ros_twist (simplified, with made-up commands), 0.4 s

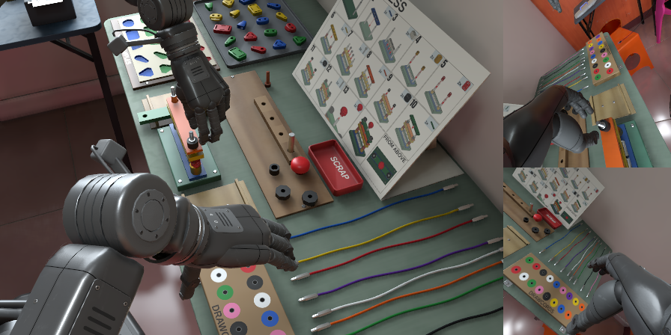R 438 -256 246, 0 0 -100, 97 25 0, 96, tips 15 -12 123, 21 106 124, 4 106 125, -13 107 122, -28 104 102. L 468 105 136, 1 0 -100, -31 95 0, 30, tips 15 -24 125, 24 -69 125, 7 -69 125, -10 -41 66, -22 -40 58. Camera 377 -574 784, 18 64 -74, 96 -28 -1

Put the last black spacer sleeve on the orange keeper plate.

right_twist: {linear: {x: 0.001, y: 0.000, z: -0.001}, angular: {x: 0.00, y: 0.00, z: 0.00}}
right_gripper: {position: 0.096}
right_thumb: {thumb_x: 0.000, thumb_y: 0.000, thumb_z: 0.000}
right_index: {index_x: 0.000, index_y: 0.000, index_z: 0.000}
right_middle: {middle_x: 0.000, middle_y: 0.000, middle_z: 0.000}
right_ring: {ring_x: 0.000, ring_y: 0.000, ring_z: 0.000}
right_little: {little_x: 0.000, little_y: 0.000, little_z: 0.000}
left_twist: {linear: {x: 0.194, y: -0.039, z: -0.035}, angular: {x: 0.01, y: 0.01, z: -0.38}}
left_gripper: {position: 0.030}
left_thumb: {thumb_x: 0.000, thumb_y: 0.000, thumb_z: 0.000}
left_index: {index_x: 0.000, index_y: 0.000, index_z: 0.000}
left_middle: {middle_x: 0.000, middle_y: 0.000, middle_z: 0.000}
left_ring: {ring_x: 0.000, ring_y: 0.000, ring_z: 0.000}
left_little: {little_x: 0.002, little_y: 0.000, little_z: 0.003}
